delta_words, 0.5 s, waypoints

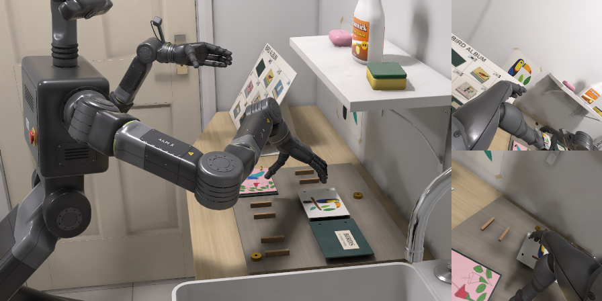R 161 710 1441, -9 99 10, 99 8 11, 96, tips 15 -25 115, 21 120 116, 4 120 117, -13 120 113, -28 117 92. L -55 462 1749, 57 18 -80, -82 9 -56, 96, tips 15 12 123, 21 -106 124, 4 -106 125, -13 -107 122, -28 -104 102. Base. Camera 1560, -1 40 92, 100 3 0

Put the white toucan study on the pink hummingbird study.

R right 56 down 12 near 48 tipright 1t500500500i500500500m500501500r500500500l500501499 L right 0 tipaway 0 B500500500
